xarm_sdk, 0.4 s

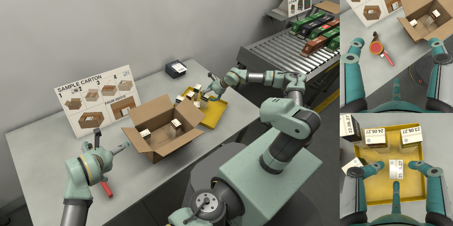R 585 -380 121, 49 15 -86, -17 -95 -26, 61, tips 0 -39 147, 33 19 147, -33 19 147. L 401 356 346, 52 -37 -77, -19 -93 32, 142, tips 0 82 147, 71 -41 147, -71 -41 147. Base. Camera -22 440 1015, 51 -44 -74, -60 -80 6
right.set_servo_cartesian([584.8, -380.0, 121.3, -163.4, -26.0, -17.6])
right.set_gripper_position(365)
right.move_thumb(0.0, -38.5, 146.8)
right.move_index(33.3, 19.4, 146.9)
right.move_middle(-33.4, 19.1, 146.8)
left.set_servo_cartesian([400.8, 356.1, 345.9, 157.5, -33.7, 1.6])
left.set_gripper_position(850)
left.move_thumb(0.0, 82.0, 146.6)
left.move_index(71.1, -41.0, 146.5)
left.move_middle(-71.1, -41.1, 146.5)
base.move(0.0, 0.0, 0.0)

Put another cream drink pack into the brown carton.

right.set_servo_cartesian([584.3, -379.9, 89.5, -163.2, -26.4, -18.0])
right.set_gripper_position(281)
right.move_thumb(0.0, -33.9, 146.2)
right.move_index(28.2, 16.5, 145.9)
right.move_middle(-28.4, 16.4, 145.7)
left.set_servo_cartesian([400.7, 356.1, 346.0, 157.5, -33.7, 1.6])
base.move(0.0, -0.1, 0.0)
